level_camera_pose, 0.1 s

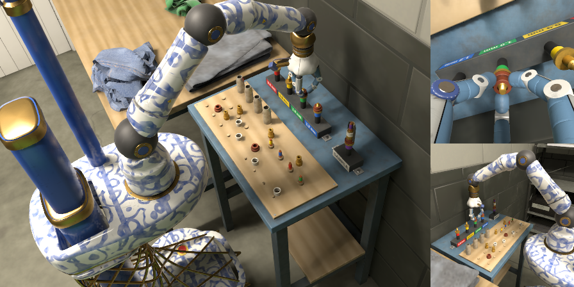R 130 1007 1095, 0 100 0, 41 0 91, 18, tips 0 -16 146, 15 8 146, -15 8 146. Base. Camera 1101, -11 74 67, 99 14 0
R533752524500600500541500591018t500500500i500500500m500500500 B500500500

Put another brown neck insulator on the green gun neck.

R533751524500600500541500591020t500498500i502501500m499501500
